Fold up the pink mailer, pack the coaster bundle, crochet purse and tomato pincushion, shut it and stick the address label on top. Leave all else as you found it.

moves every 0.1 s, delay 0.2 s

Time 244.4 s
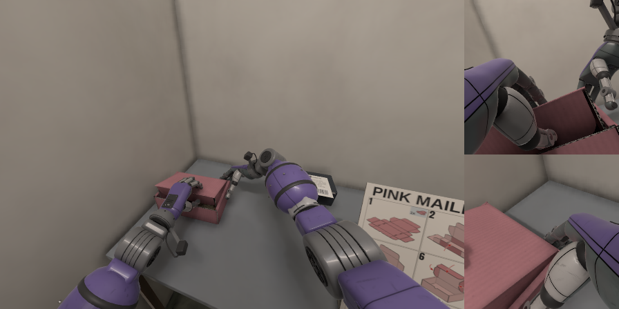C532 R495611361437570466473521594096t515488623i521606624m504607625r487607622e549575282 L474602344532564570494575435033t515478624i521431625m503430626r488428622e425612230 E509531

R500500501500500500500
hold
R500500500
hold
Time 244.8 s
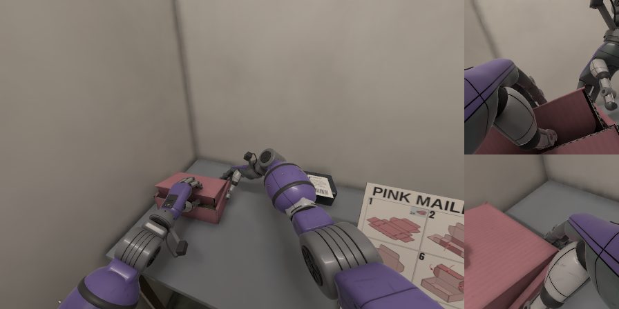C532 R495611361437570466473521594096t515488623i521606624m504607625r487607622e547575282 L474602344531564570494575435033t515478624i521431625m503430626r488428622e425612230 E509531

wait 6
Ri501499500
Ri501498501 L501499496496500501500t500499500m500501500
Ri500496501 L502498489489499504500t500499500m500501500
L502498487484499506500t500501500i500499500m500499500r500499500
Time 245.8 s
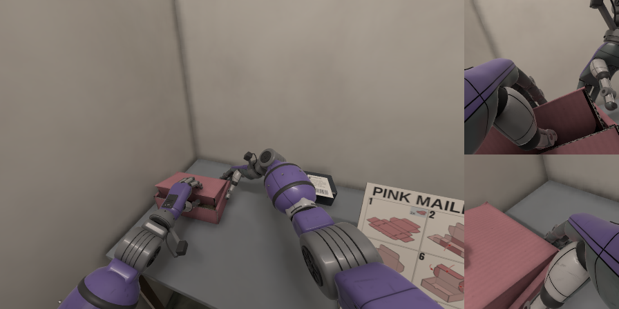C532 R495611361437570466473521594096t515488623i521606624m504607625r487607622e547575282 L474602344531564570494575435033t515478624i521431625m503430626r488428622e425612230 E509531

Ri500496501 L500498491482500506500t500502500i500498500r500498500
R505498500501501496500i500502500 L499499495482500505500t500502500i500497500m500499499r500497500
R513496500504502490500i500503500 L499501497482500505500t500503500i500497500m500499499r500497500
R518493499506503486500i500503499e518511495 L499505497483500505500i500497500m500499499
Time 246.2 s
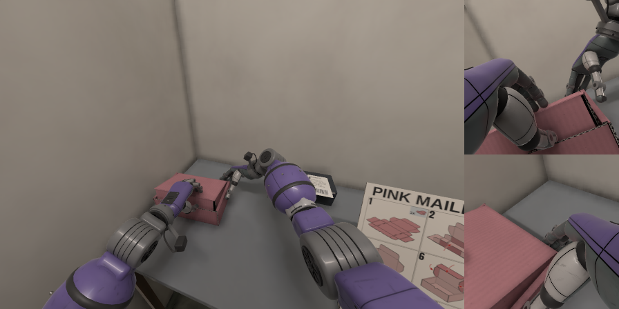C532 R495611361437570466473521594096t515488623i521602625m504607625r487607622e547575282 L474601339526579556489560420037t514480625i521430625m503426627r488427622e421609236 E509531

R519491498506504484500e524507494 L499509497485500504500
R517487495506505485500e522504496 L500513498488500503500
R516482493506505484500 L500515499491500503500
R513484491506504484500 L500514500493500502500
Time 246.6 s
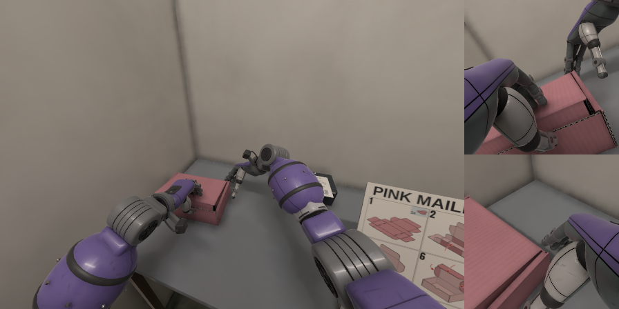C532 R503609361450583475481518597096t515488623i521602625m504607625r487607622e554579280 L474603337520592535486538408043t514482625i521426625m503422626r487424622e419606247 E509531

R509488489507502485500 L500512500495500501500m500503500
R505494487508500486500 L500508500m500503500
R502499485510498486500 L500508500
R499502484511496487500 L500502501m500504501
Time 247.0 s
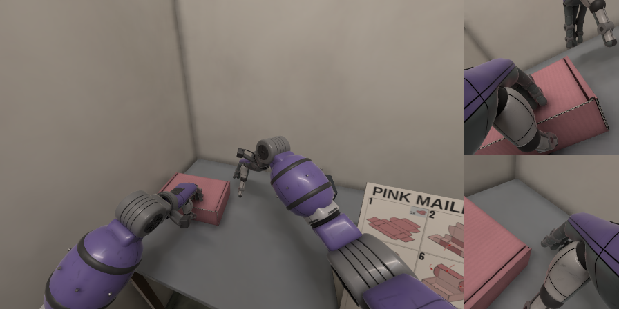C532 R509603358470594487491511599096t515488623i521601626m504607625r487607622e561580278 L474608336517595525485528405044t514483625i521426625m504422625r487424622e420605250 E509531

R498501483511496487500 L500491501m500505501
R500499481510495489500 L500480501
R505499476509492493500 L500472501i500499500m500501500
R506500479506492496500 L500478500t501499500m500498500
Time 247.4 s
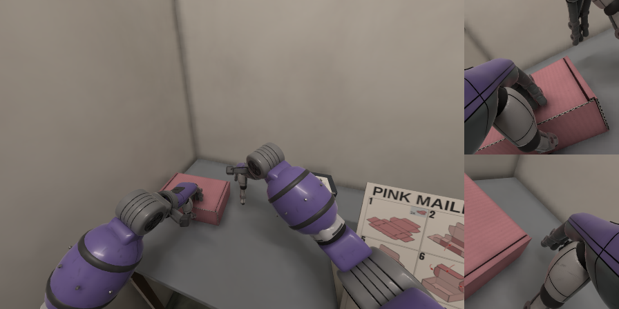C532 R510602351490599503488496599096t515488623i521601626m504607625r487607622e565585274 L474607336517596524485527405042t514483625i521426625m504425626r487424622e420605251 E509531

R504501489502495498500 L500489500i500499500
hold
hold
hold
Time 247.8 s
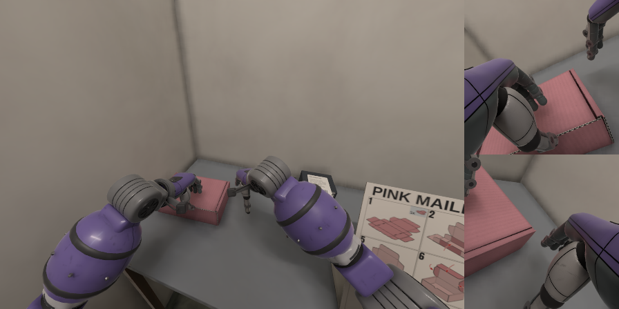C532 R512602343497599512478488597096t515488623i521601626m504607625r487607622e571589269 L473598336517596524485527405042t515482625i521425625m504425626r487424622e420603257 E509531

hold
hold
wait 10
R505501481498495503500 Lt500498500i500502500m500503500r500502500
R510503461496490507500e529510478 L503500501500501501500t500494500i500505500m500506500r500506500
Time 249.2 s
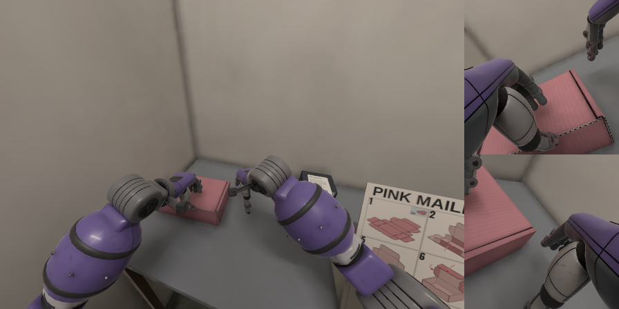C532 R512602343497599511478488597096t515488623i521601626m504607625r487607622e571588269 L473598336517596524485527405042t515482625i521425625m504424626r487424622e420603257 E509531

R513503454495488508500 L521498508500507502500i500505500
R513502453495487508500 L540496517500514504500t500495499i500502499m500502499
R513502454494488507500 L548495522500517505500t501484496i500509498m501505498
R514501455494488507500 L548495520500517505500t500499500i500501500m500501500
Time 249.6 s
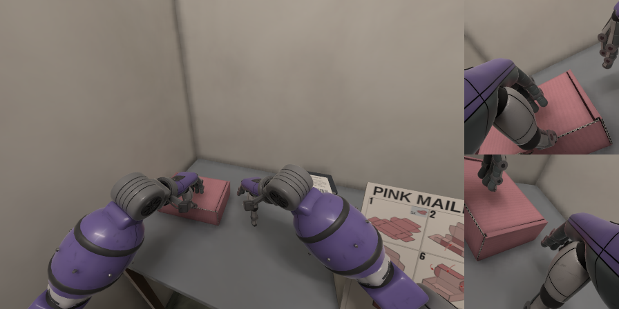C532 R515603330488599506467490594096t515488623i521601626m504607625r487607622e581592262 L477598338517596523481526405033t515478625i521429625m504429626r487429622e422602260 E509531

R516500454495488507500 L548495519500518505500
R517499456496488506500 L546495517500518504500
R521499457497487505500 L546496515501516503500m500499500
R525499459498486504500 L546499511503514501500
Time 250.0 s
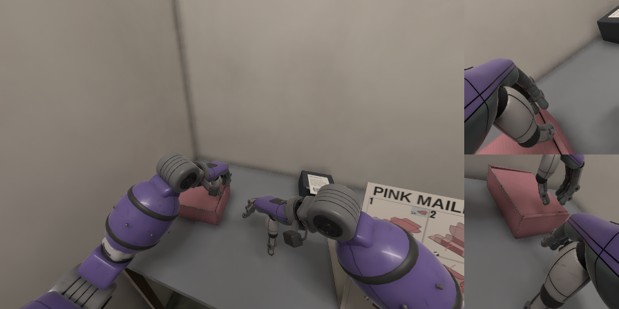C532 R521603310478597496452492587096t515488623i521601626m504607625r487607622e594594247 L498596347514597518454523414025t515472624i521432625m504431625r488430622e434597276 E509531

R528499460498486504500 L549501505505511497500
R529499461498487504500 L551503499507508494500
R529499461499487504500 L552504496508507493500e517501501
R529499460499487503500 L551505495508507492500e511496504
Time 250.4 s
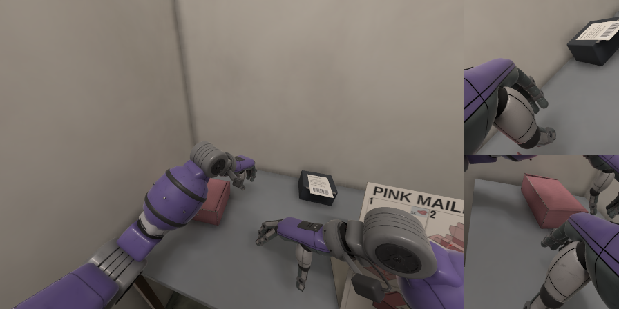C532 R531603291473596489436491576096t515488623i521601626m504607625r487607622e608588230 L519595351517597519437525426030t515475624i521431625m504431625r488430622e446592283 E509531

R529499461498487503500 L549504494507506492500e513496503
R529499462498488503500e523445461 L549504493507506492500e520500499
R524499470499490503500e516450472 L541503494506505493500
R516499479499493502500e507470482 L529502496505504495500
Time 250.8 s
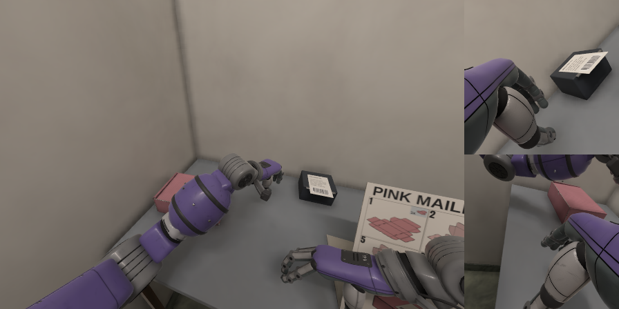C532 R544602274471594483423488563096t515488623i521601626m504607625r487607622e621572210 L542597350529592527433539437030t515475624i521431625m504430625r488430622e454592285 E509531

R508499489499496501500e502488491 L515502498
Re501496498
L500500500
hold
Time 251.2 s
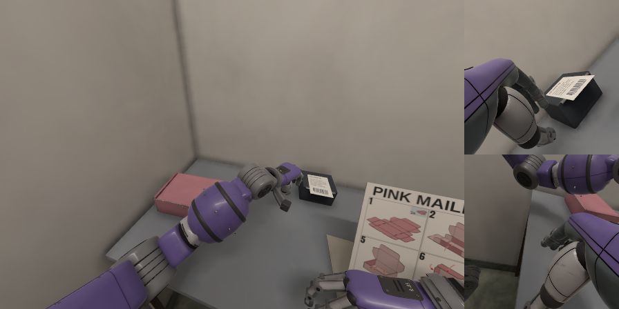C532 R551602264470593479417486554096t515488623i521601626m504607625r487607622e625558201 L555598348537588531433548444030t515475624i521431625m504430625r488430622e461592284 E509531

hold
hold
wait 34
Le492492507
Le482481517
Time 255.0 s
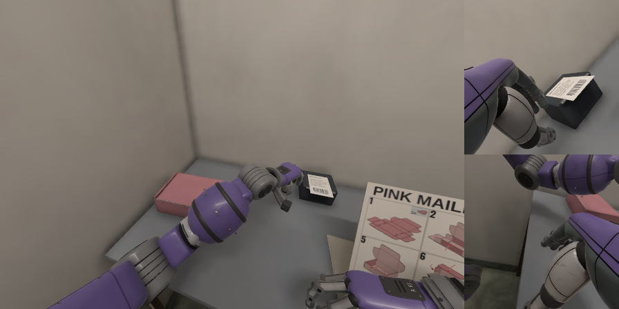C532 R551601264470593478417486554096t515488623i521601626m504607625r487607622e625557201 L555597348537588531433548444030t515475624i521431625m504430625r488430622e461592284 E509531

Le478473522
Le480470522
Le483468520
Le486466519
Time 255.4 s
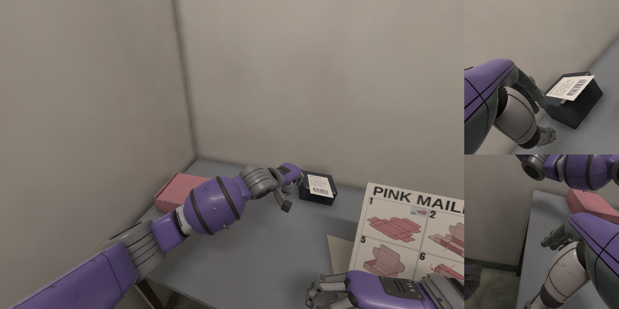C532 R551602264470593478417486554096t515488623i521601626m504607625r487607622e625557201 L555598348537588531433548444030t515475624i521431625m504430625r488430622e455586290 E509531

Le490465517
Le493465515
Le496464514
Le498465511
